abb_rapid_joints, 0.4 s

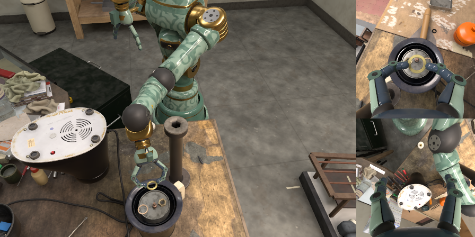R joints 134 7 -92 82 126 -98 -14, 353 57 377, 0 0 -100, 0 100 0, 83, tips 0 -50 96, 0 49 97. L joints 71 -10 38 62 -61 -72 116, 591 342 196, 39 58 -71, 83 -56 0, 22, tips 0 19 84, 0 -14 85. Torso joints 297. Camera 819 583 776, -56 -41 -72, -60 80 1
T_ROB_R: MoveAbsJ [133.8,7.5,-92.2,81.9,125.8,-97.5,-14.0], vmax, fine, tool0;
T_ROB_R: g_MoveTo 83.2;
T_ROB_R: Set_thumb [0.0,-49.5,96.4];
T_ROB_R: Set_index [0.0,49.0,96.9];
T_ROB_L: MoveAbsJ [71.2,-9.7,38.0,61.7,-60.7,-71.7,115.5], vmax, fine, tool0;
T_ROB_L: g_MoveTo 21.8;
T_ROB_L: Set_thumb [0.0,18.7,84.5];
T_ROB_L: Set_index [0.0,-14.0,84.7];
Set_torso [296.6];

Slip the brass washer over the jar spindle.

T_ROB_L: MoveAbsJ [73.8,-9.4,37.5,61.6,-61.2,-74.0,114.3], vmax, fine, tool0;
T_ROB_L: g_MoveTo 7.0;
T_ROB_L: Set_thumb [0.0,16.0,83.2];
T_ROB_L: Set_index [0.0,-10.4,83.4];
